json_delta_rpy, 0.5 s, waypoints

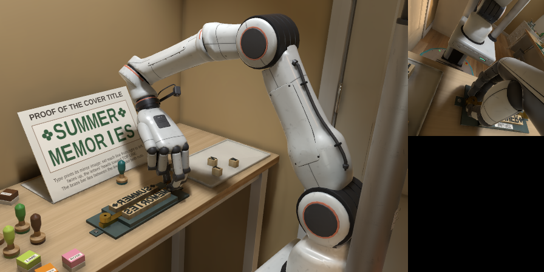R 504 16 37, 0 0 -100, -97 23 0, 17, tips 23 49 176, 34 86 178, 9 87 178, -14 60 80, -31 59 72. Base. Camera -209 731 571, 60 -71 -37, -75 -66 5

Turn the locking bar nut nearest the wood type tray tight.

{"arm": {"position": {"x": -1.0, "y": 0.4, "z": 6.7}, "rotation": {"roll": 0.6, "pitch": -0.9, "yaw": 36.8}, "grip": 0.15, "thumb": {"thumb_x": -0.3, "thumb_y": -3.0, "thumb_z": 0.2}, "index": {"index_x": -0.2, "index_y": 2.8, "index_z": 0.0}, "middle": {"middle_x": -0.4, "middle_y": 0.4, "middle_z": -1.2}, "ring": {"ring_x": 0.1, "ring_y": -1.1, "ring_z": 0.1}, "little": {"little_x": 0.7, "little_y": -0.3, "little_z": 0.2}}, "base": {"forward": -0.1, "left": 0.1, "turn_left": 0.0}}
